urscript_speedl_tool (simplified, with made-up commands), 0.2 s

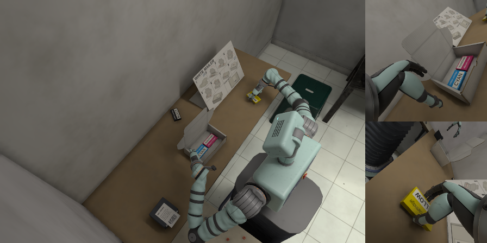R 402 1513 1091, -9 99 11, -81 0 -59, 47, tips 13 7 105, 18 66 106, 3 67 105. L -11 1377 589, 3 96 29, 38 26 -89, 72, tips 13 3 105, 18 -82 105, 3 -81 105. Base. Camera 1542, -5 86 52, 100 6 0

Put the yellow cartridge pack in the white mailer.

right: speedl(in_tool([-0.008, 0.002, -0.073, 0.00, 0.00, 0.00]), a=5)
right: rq_move(153)
right: set_thumb([0.000, 0.000, 0.000])
right: set_index([0.000, 0.000, 0.000])
right: set_middle([0.000, 0.000, 0.000])
left: speedl(in_tool([0.007, -0.014, -0.071, 0.00, 0.00, 0.00]), a=5)
left: rq_move(26)
left: set_thumb([0.000, 0.000, 0.000])
left: set_index([0.000, 0.000, 0.000])
left: set_middle([0.000, 0.000, 0.000])
set_base([0.000, 0.000, 0.00])
